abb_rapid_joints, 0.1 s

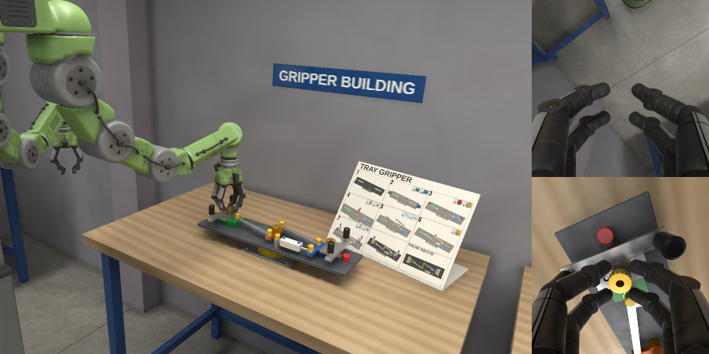R joints 3 30 16 56 135 127 152, 617 -224 957, 0 0 -100, 94 -34 0, 19, tips 19 -17 147, 18 18 147, -18 17 147, -18 -17 147. L joints 31 -8 49 78 106 164 41, 426 402 1011, 0 0 -100, -83 55 0, 23, tips 19 19 146, 18 -19 146, -18 -19 146, -18 18 146. Torso joints 836. Base. Camera -465 -1075 1534, 80 52 -32, 55 -83 4
T_ROB_R: MoveAbsJ [2.9,29.7,16.2,55.7,134.9,127.1,151.5], vmax, fine, tool0;
T_ROB_R: g_MoveTo 18.6;
T_ROB_R: Set_thumb [18.7,-16.9,146.7];
T_ROB_R: Set_index [18.4,17.6,146.8];
T_ROB_R: Set_middle [-18.4,17.2,146.9];
T_ROB_R: Set_ring [-18.4,-17.4,146.7];
T_ROB_L: MoveAbsJ [30.7,-8.2,48.6,77.8,105.7,164.0,41.5], vmax, fine, tool0;
T_ROB_L: g_MoveTo 22.6;
T_ROB_L: Set_thumb [18.6,19.3,146.2];
T_ROB_L: Set_index [18.4,-19.3,146.4];
T_ROB_L: Set_middle [-18.4,-19.4,146.2];
T_ROB_L: Set_ring [-18.4,18.4,146.0];
Set_torso [835.5];
Set_base [0.0,0.0,0.0];

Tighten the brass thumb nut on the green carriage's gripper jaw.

T_ROB_R: MoveAbsJ [2.8,28.9,18.7,53.5,135.1,126.5,125.0], vmax, fine, tool0;
T_ROB_R: g_MoveTo 17.6;
T_ROB_R: Set_thumb [18.7,-16.7,146.6];
T_ROB_R: Set_index [18.4,16.7,146.8];
T_ROB_R: Set_middle [-18.4,16.1,146.7];
T_ROB_R: Set_ring [-18.4,-16.5,147.0];
T_ROB_L: Set_thumb [18.6,19.4,146.2];
T_ROB_L: Set_index [18.4,-19.9,146.4];
T_ROB_L: Set_middle [-18.4,-19.5,146.1];
T_ROB_L: Set_ring [-18.4,18.5,145.9];
